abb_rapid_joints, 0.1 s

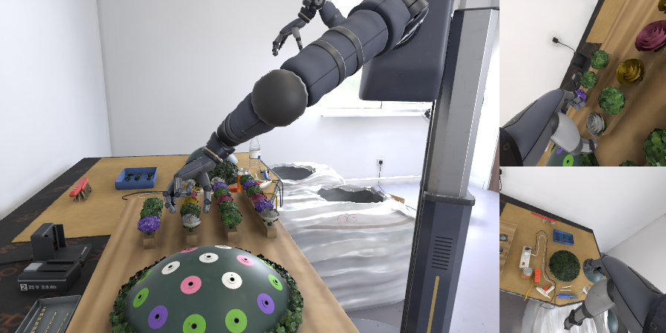R joints 69 77 -28 114 81 -98 30, 456 -393 603, 0 0 -100, 100 0 0, 96, tips 15 -12 123, 21 106 124, 4 106 125, -13 107 122, -28 104 102. L joints 44 49 -77 99 15 -83 74, 505 328 161, -13 34 -93, -94 -35 0, 68, tips 15 -6 124, 23 -89 126, 6 -88 126, -10 -40 66, -21 -39 60. Torso joints 838. Base. Camera 71 1004 471, 36 -90 -24, -93 -37 1
T_ROB_R: MoveAbsJ [68.6,76.8,-28.2,113.8,81.3,-98.2,29.8], vmax, fine, tool0;
T_ROB_R: g_MoveTo 96.0;
T_ROB_R: Set_thumb [14.9,-12.0,123.1];
T_ROB_R: Set_index [21.1,105.6,124.2];
T_ROB_R: Set_middle [3.9,106.3,125.3];
T_ROB_R: Set_ring [-12.6,106.7,121.6];
T_ROB_R: Set_little [-28.1,104.4,102.2];
T_ROB_L: MoveAbsJ [43.5,48.7,-76.6,99.3,14.6,-83.1,74.5], vmax, fine, tool0;
T_ROB_L: g_MoveTo 68.0;
T_ROB_L: Set_thumb [15.1,-5.5,124.2];
T_ROB_L: Set_index [23.4,-88.7,125.6];
T_ROB_L: Set_middle [6.1,-88.4,125.6];
T_ROB_L: Set_ring [-9.7,-40.1,66.0];
T_ROB_L: Set_little [-21.5,-39.2,59.6];
Set_torso [837.6];
Set_base [0.0,0.0,0.0];

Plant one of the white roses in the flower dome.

T_ROB_L: MoveAbsJ [43.3,48.6,-76.7,99.1,14.4,-82.8,74.6], vmax, fine, tool0;
T_ROB_L: g_MoveTo 65.9;
T_ROB_L: Set_thumb [15.1,-8.4,124.2];
T_ROB_L: Set_index [23.4,-87.1,125.6];
T_ROB_L: Set_middle [6.1,-86.4,125.6];
T_ROB_L: Set_ring [-9.7,-40.1,66.1];
T_ROB_L: Set_little [-21.3,-39.2,59.7];
